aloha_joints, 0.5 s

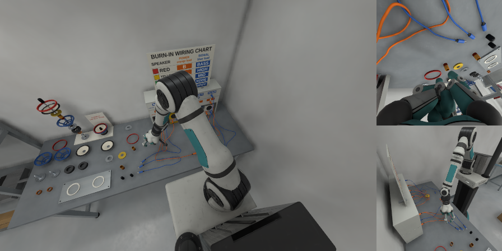R joints -20 42 114 73 24 -124, 529 279 110, 12 46 -88, 21 86 47, 48, tips 0 39 61, -15 10 72, 17 23 147, -17 23 146, 11 1 75. Torso joints 780. Base. Camera 13 163 918, 57 -20 -80, -33 -94 0
[-0.357, 0.730, 1.984, 1.273, 0.416, -2.161, 0.30, 0.000, 0.039, 0.061, -0.015, 0.010, 0.072, 0.017, 0.023, 0.147, -0.017, 0.023, 0.146, 0.011, 0.001, 0.075, 0.780, 0.000, 0.000, 0.000]

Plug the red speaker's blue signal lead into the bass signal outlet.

[-0.397, 0.999, 1.712, 1.045, 0.795, -2.507, 0.29, 0.000, 0.036, 0.084, 0.006, -0.002, 0.024, 0.018, 0.022, 0.146, -0.017, 0.023, 0.147, -0.005, 0.005, 0.020, 0.780, 0.000, 0.000, 0.000]
